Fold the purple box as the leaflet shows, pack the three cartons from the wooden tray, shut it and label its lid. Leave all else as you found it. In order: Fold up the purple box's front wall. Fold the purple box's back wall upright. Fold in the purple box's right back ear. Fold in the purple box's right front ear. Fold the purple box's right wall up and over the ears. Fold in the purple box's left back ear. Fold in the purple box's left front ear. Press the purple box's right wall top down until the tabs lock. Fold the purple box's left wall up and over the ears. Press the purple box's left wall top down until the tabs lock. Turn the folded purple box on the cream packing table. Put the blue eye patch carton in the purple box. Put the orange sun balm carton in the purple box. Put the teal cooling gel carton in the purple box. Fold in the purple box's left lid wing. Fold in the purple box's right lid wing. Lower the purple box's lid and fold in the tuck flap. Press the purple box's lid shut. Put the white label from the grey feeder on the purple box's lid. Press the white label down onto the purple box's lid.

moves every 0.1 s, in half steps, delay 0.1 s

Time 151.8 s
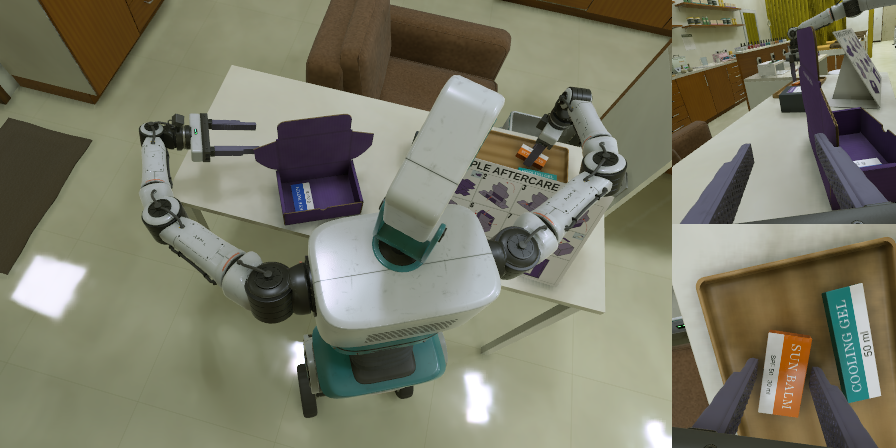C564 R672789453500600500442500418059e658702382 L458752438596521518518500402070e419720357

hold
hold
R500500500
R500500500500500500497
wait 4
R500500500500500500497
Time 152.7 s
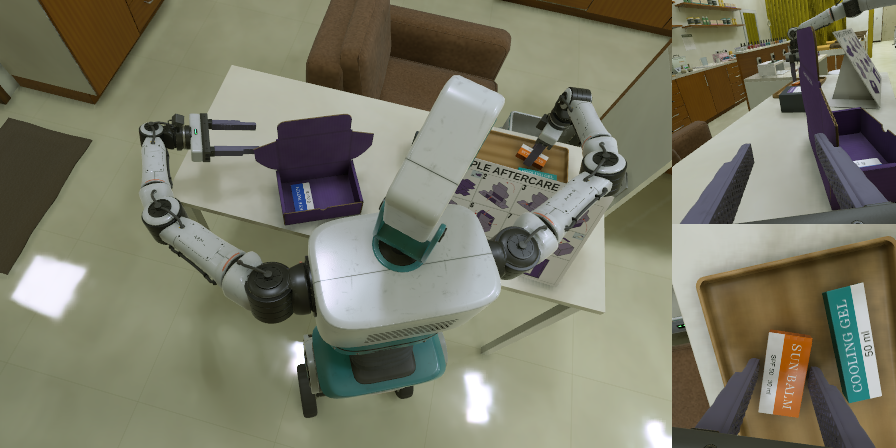C564 R672789453500600500442500418056e659702382 L458752438596521518518500402070e419720357

hold
R500500500500500500497
hold
R500500500500500500497
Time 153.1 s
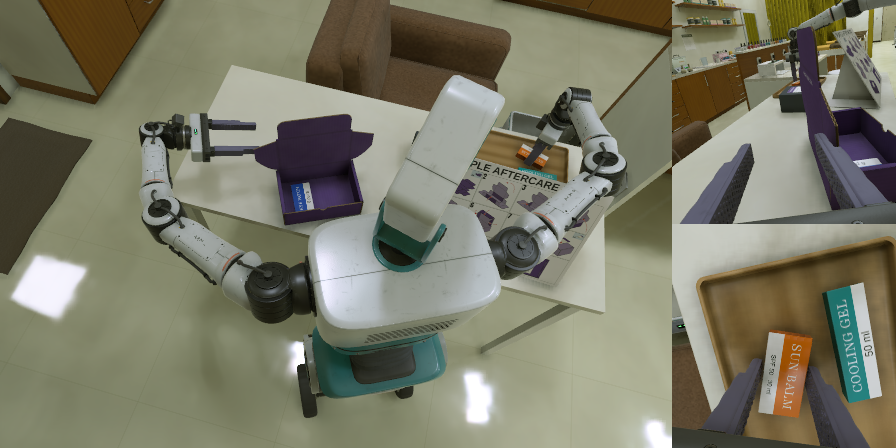C564 R672789453500600500442500418050e659702382 L458752438596521518518500402070e419720357

hold
R500500500500500500497
hold
R500500500500500500497
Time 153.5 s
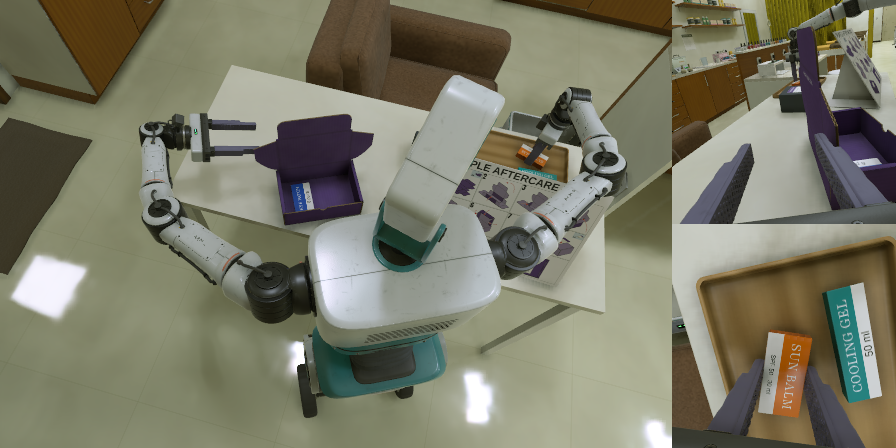C564 R672789453500600500442500418044e659702382 L458752438596521518518500402070e419720357

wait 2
R500486500
R500462500500500500497
R489432499500496500500
R474406499500488500500
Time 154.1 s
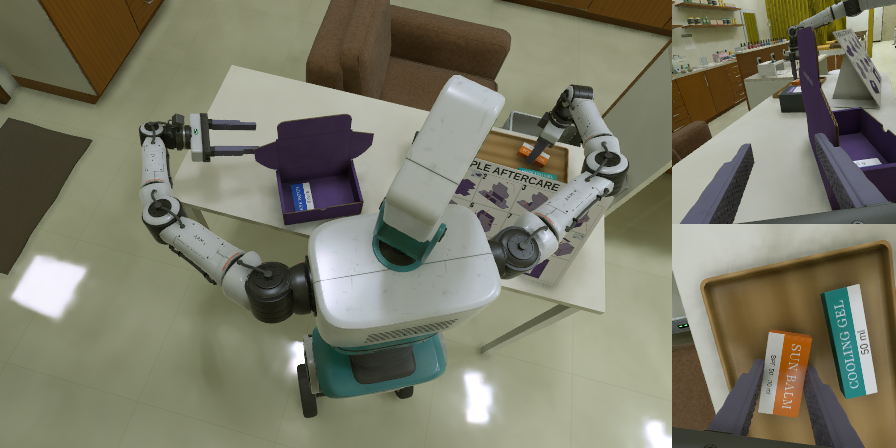C564 R672783453500600500443500418044e660699380 L458752438596521518518500402070e419720357

R453404497500476500500
R427418496499466502500
R405440494499456502500e500472496
R392460494498448499500
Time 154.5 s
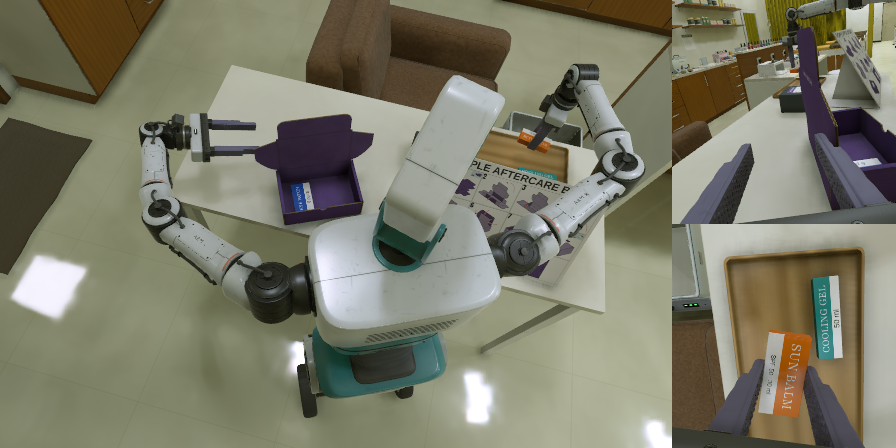C564 R659764453500600501461501408044e661693377 L458752438596521518518500402070e419720357

R383472494498444499500
R381476494499442502500
R381476494499442502500
R382478492499442502500
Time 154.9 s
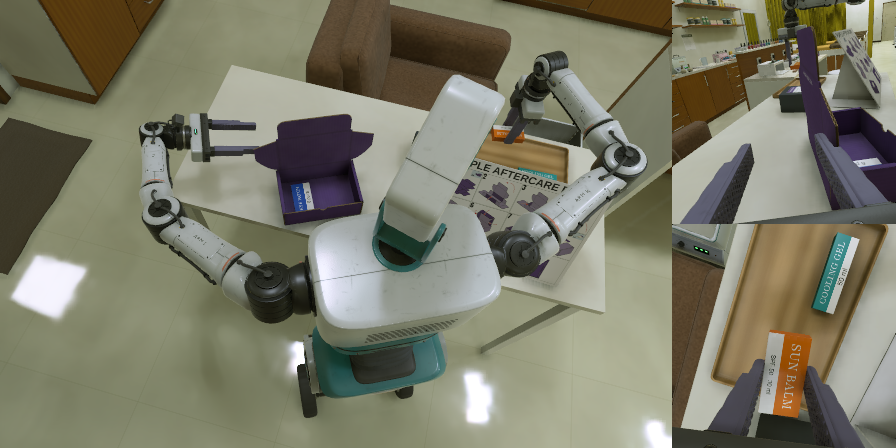C564 R633757451500600500504500400044e658689381 L458752438596521518518500402070e419720357

R380482491499442502500e466478533
R379486488499444502500e461476535
R380488486500444500500e458482535
R381490485500442500500e452484539
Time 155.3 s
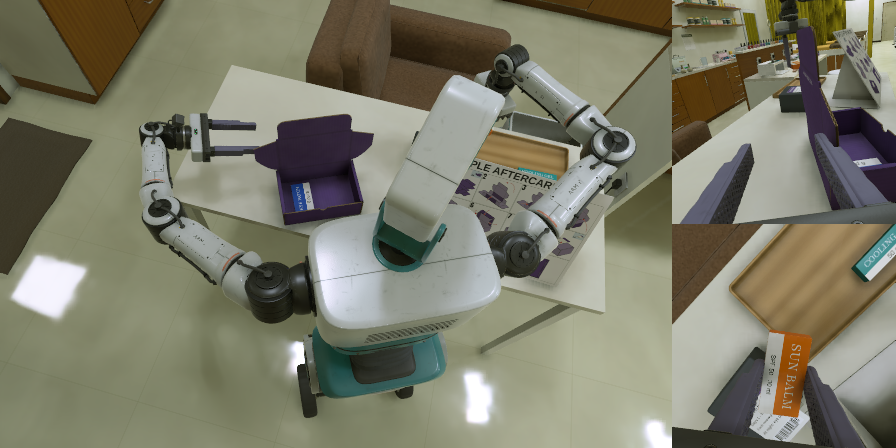C564 R607754448500600500547500412044e649685388 L458752438596521518518500402070e419720357

R381492485499442502500e444484542
R381492485499444502500
R384494477499444502500
R390498465499444502500
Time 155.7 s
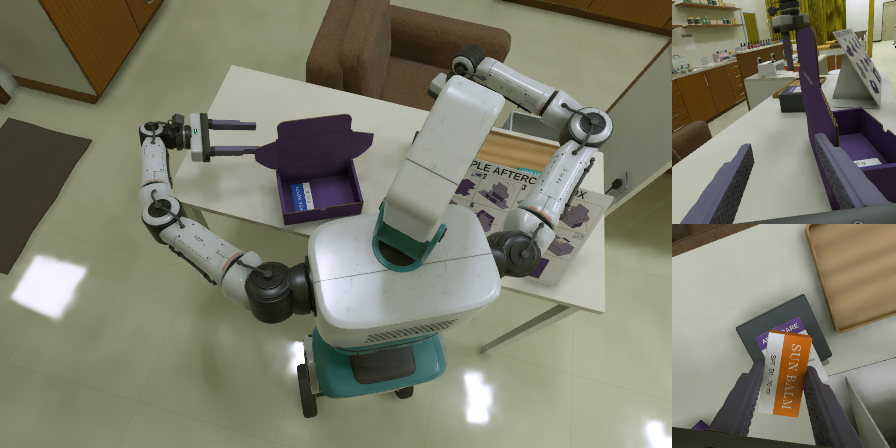C564 R580752445500600500581500441044e636682398 L458752438596521518518500402070e419720357

R400502445500444500500
R411504426502442501500e464488514
R417508415501442503500e468490511
R420510413499444502500e460494514
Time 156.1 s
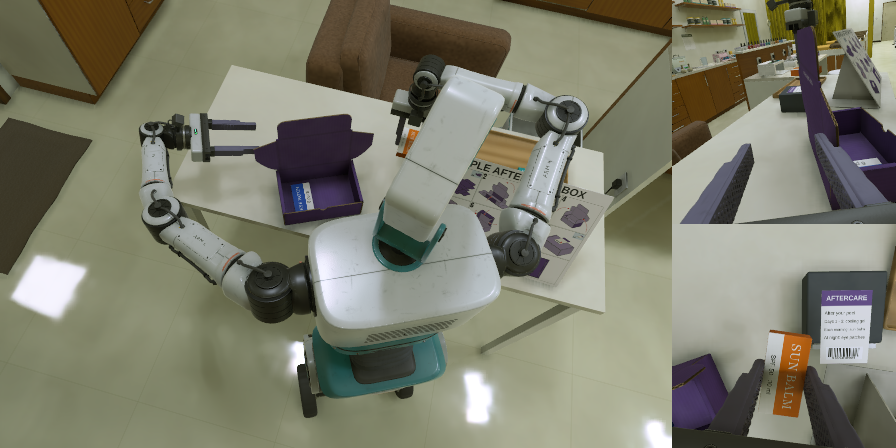C564 R558752431500600501598500482044e626680402 L458752438596521518518500402070e419720357

R414514425497454501500e441498520
R405520448497466501500e422502524
R395528469500478500500
R389534486500488500500
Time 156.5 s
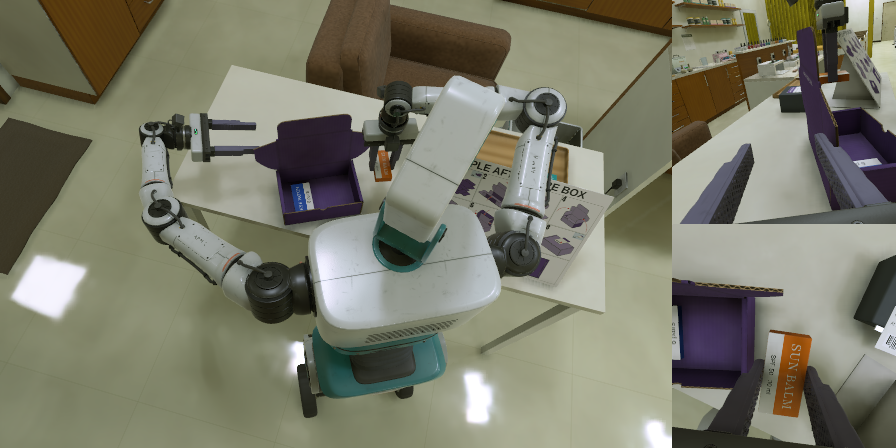C564 R538756416500600500599500514044e609680407 L458752438596521518518500402070e419720357

R385538493499494502500
R386540496
R401538499
R425530499
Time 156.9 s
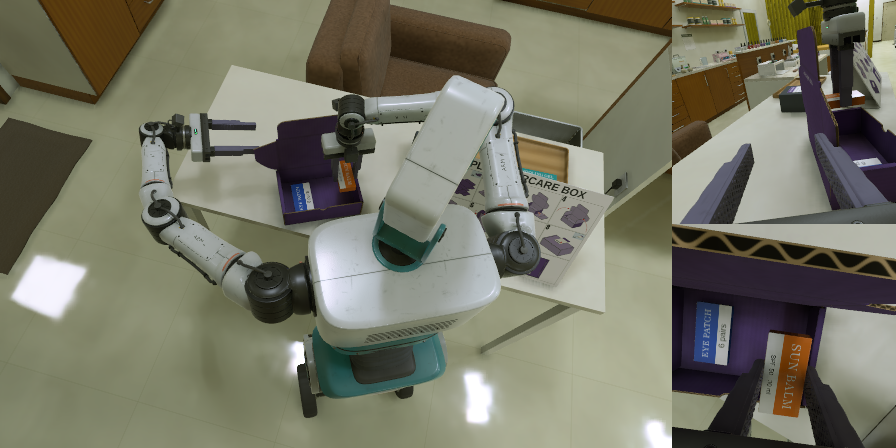C564 R513765414501600499598499519044e585687408 L458752438596521518518500402070e419720357

R453520500
R481508502
hold
hold
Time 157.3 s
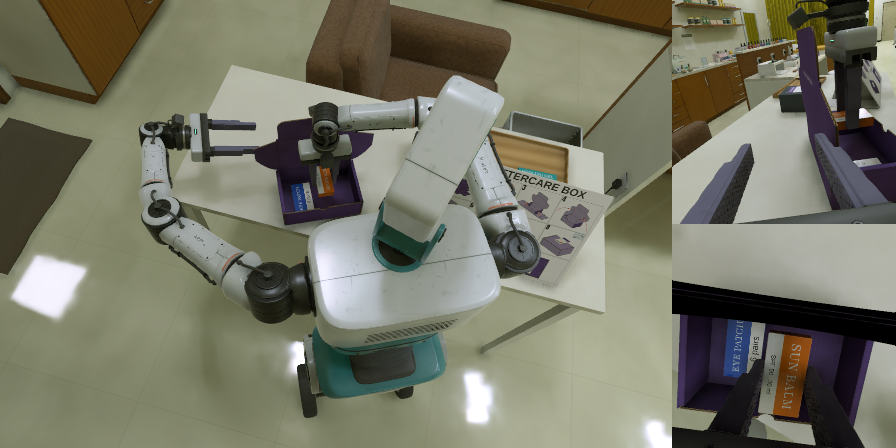C564 R505769414500600499598500518044e579689407 L458752438596521518518500402070e419720357

hold
hold
R500516500
R501534498e497510501
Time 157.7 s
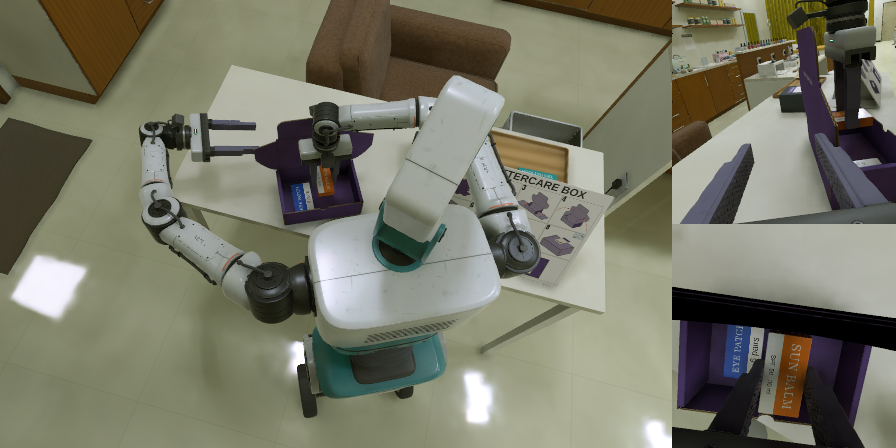C564 R505769414500600500598500518044e579690407 L458752438596521518518500402070e419720357

R501554498500498500500
R501566498
R501566498
R500556500
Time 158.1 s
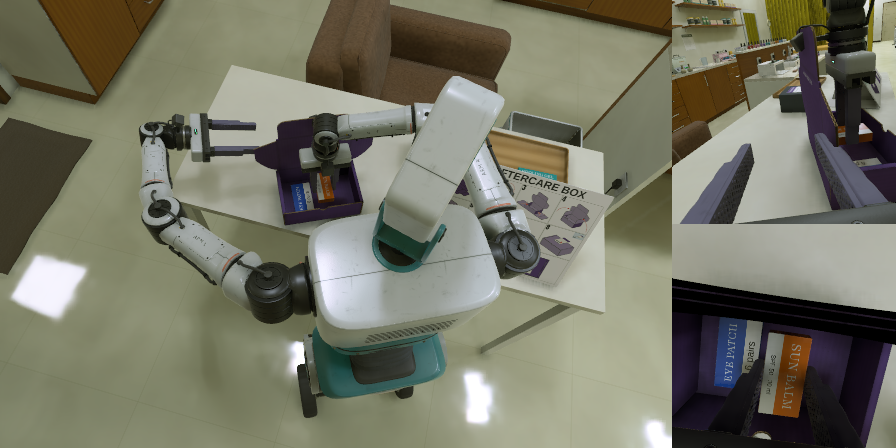C564 R505782413500600500598500519044e577696408 L458752438596521518518500402070e419720357

R500540500
R500522500
R500508500
R500502500
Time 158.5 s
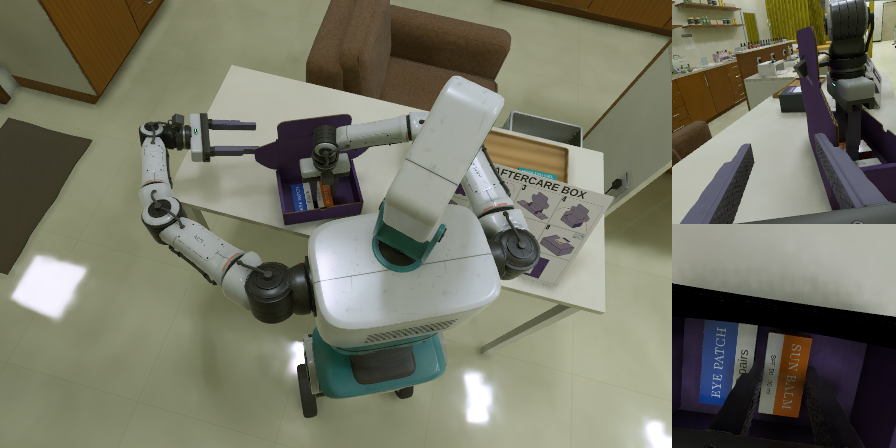C564 R505789413500600500598500519044e577699408 L458752438596521518518500402070e419720357

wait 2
R500500500500500500504
hold
R500484500
R500460500
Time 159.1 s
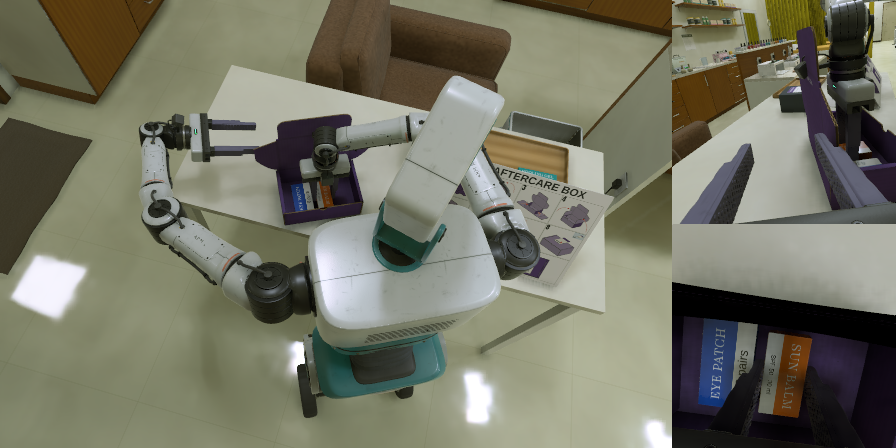C564 R505788413500600500598500519044e577699408 L458752438596521518518500402070e419720357

R504430502
R513406500
R537404502
R569422504e572446502
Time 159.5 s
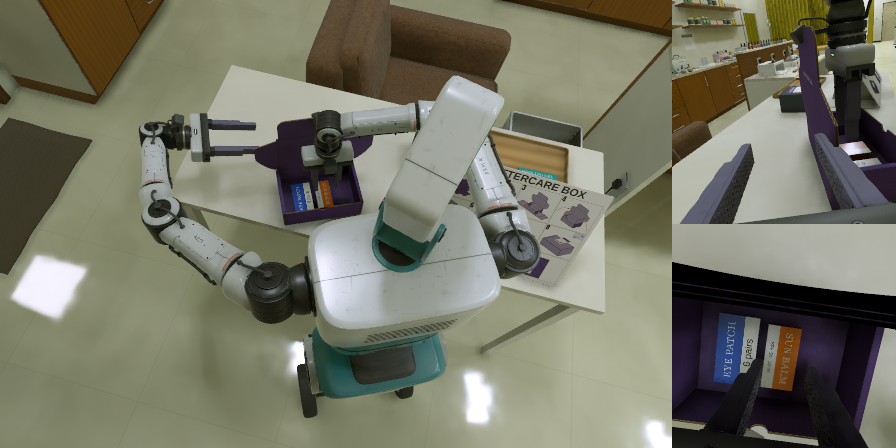C564 R509770414500600500598500519048e583689408 L458752438596521518518500402070e419720357

R595440506500502500500
R610454507498504499500
R616462507498506499500
R616466509499508497500
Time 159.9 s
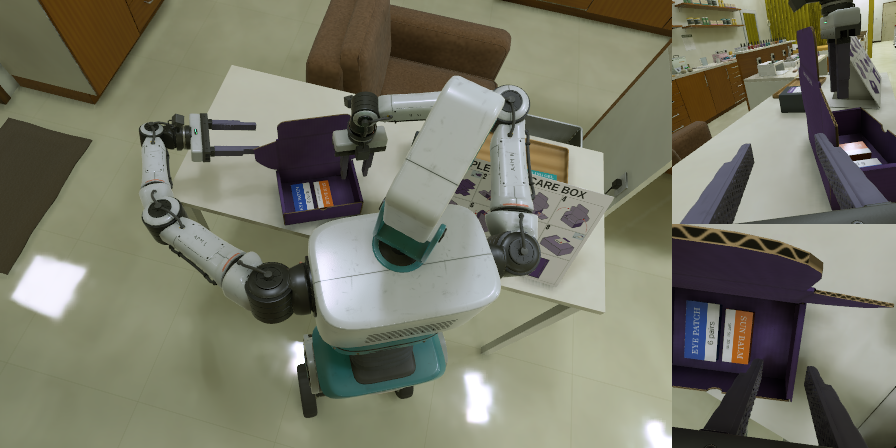C564 R532758415499600500599501516048e607681407 L458752438596521518518500402070e419720357

R609472526499516497500
R599478552498528499500e581494475
R591486573498540499500
R585490586499548497500
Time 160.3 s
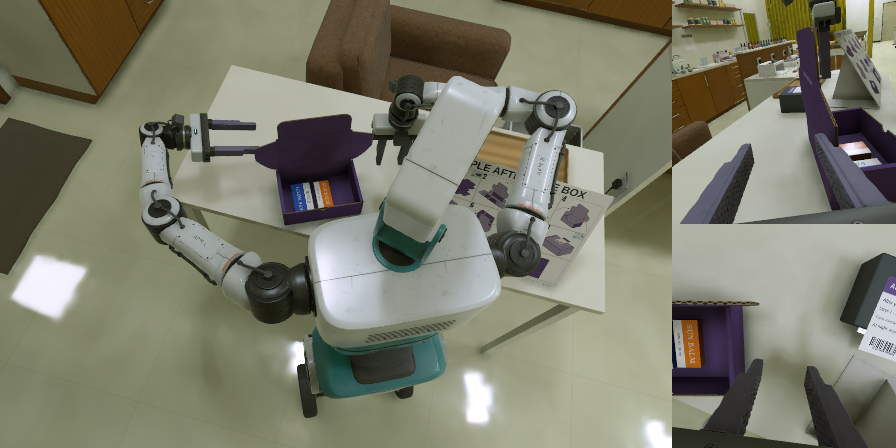C564 R554753426499600500600501496048e626680402 L458752438596521518518500402070e419720357

R585492586499550497500
R589494578501548498500
R597498560501550498500e544506479
R608502539501550498500e555504469
